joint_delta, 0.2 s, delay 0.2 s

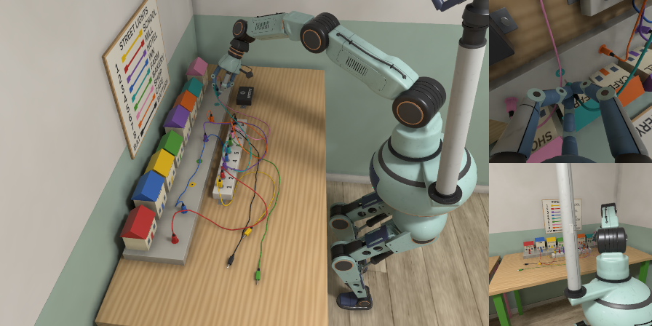R joints 34 58 47 41 64 -92, 637 -295 856, 39 35 -85, 65 55 53, 1, tips 0 -4 142, 10 3 144, -11 3 144. Torso joints 211. Base. Camera 331 1077 1790, 11 -71 -69, -99 -13 -2

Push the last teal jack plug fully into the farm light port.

R497511488502496500528t500511493i460487461m539486463 B500500500
